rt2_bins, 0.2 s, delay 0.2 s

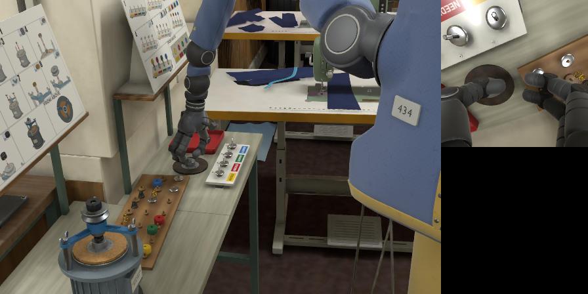R 96 -865 63, 12 -8 -99, 97 22 10, 27, tips 0 -26 159, 15 24 160, -15 24 160. Base. Camera 1063 538 936, -55 -71 -44, -78 63 -4

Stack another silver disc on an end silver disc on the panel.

0 139 130 121 128 126 132 209 128 128 128 128 128 128 128 128 128 128 128 128
